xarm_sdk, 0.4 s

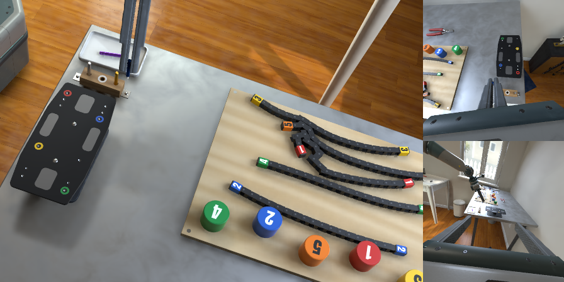R 596 -64 243, 65 70 -30, 75 -65 12, 128. L 844 355 102, 52 -21 -83, -37 -93 0, 5. Camera 1411 152 839, -45 32 -83, 31 93 19
right.set_servo_cartesian([596.2, -63.8, 242.8, 158.7, -71.2, 69.3])
right.set_gripper_position(850)
left.set_servo_cartesian([844.3, 355.1, 102.3, -179.9, -34.3, -21.7])
left.set_gripper_position(31)

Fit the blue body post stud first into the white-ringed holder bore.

right.set_servo_cartesian([596.2, -63.7, 242.8, 158.6, -71.2, 69.4])
left.set_servo_cartesian([836.5, 361.6, 102.7, -180.1, -34.3, -30.3])
left.set_gripper_position(0)
